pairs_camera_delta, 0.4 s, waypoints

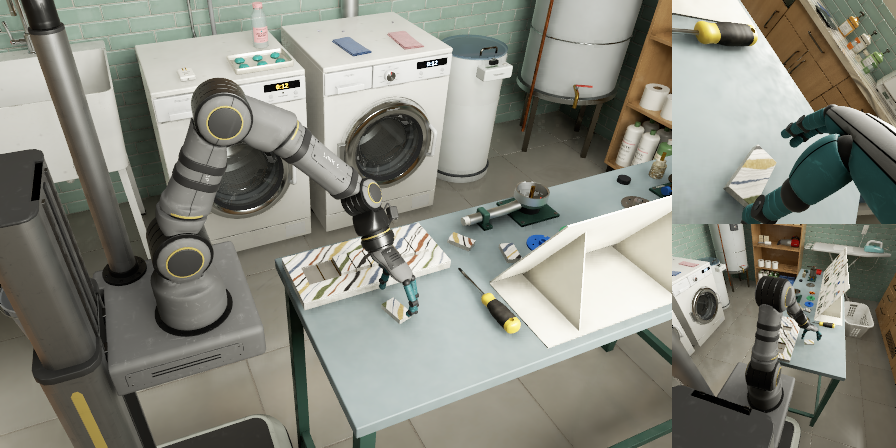R 122 145 1088, 0 80 60, 61 48 -63, 75, tips 12 -5 104, 18 84 106, 3 83 105. Base. Camera 823, -1 -79 -61

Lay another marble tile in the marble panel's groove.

position x=+1 y=+15 z=+11 grip=-11 thumb thumb_x=+0 thumb_y=+7 thumb_z=+0 index index_x=+0 index_y=-4 index_z=+0 middle middle_x=+0 middle_y=-6 middle_z=+0
